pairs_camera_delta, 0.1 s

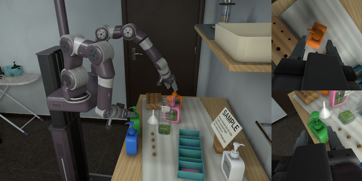R -43 127 1162, 48 15 87, 85 19 -50, 56. L 250 -18 1420, 42 66 62, 62 29 -73, 56. Base. Camera 742, -3 -92 -40

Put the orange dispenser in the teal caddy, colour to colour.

R: position x=+1 y=+0 z=+0 | L: position x=+15 y=+23 z=+21 rotation rx=+0.0 ry=+0.1 rz=+0.0 | base forward=+0 left=+0 turn_left=+0.0
